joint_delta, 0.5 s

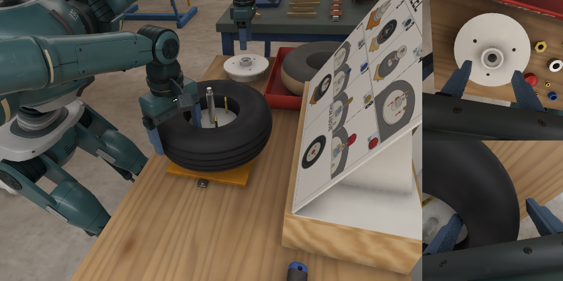R joints 118 29 -115 106 -69 74 -82, 427 -99 119, 1 0 -100, -50 -87 0, 97. L joints 115 66 -113 92 -80 89 23, 466 404 120, 1 0 -100, -1 -100 0, 62. Torso joints 260. Base. Camera 685 -541 529, -29 70 -65, 95 30 -10

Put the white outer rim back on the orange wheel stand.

R569526541467572590453500 L431507482513468418512499 B500500500
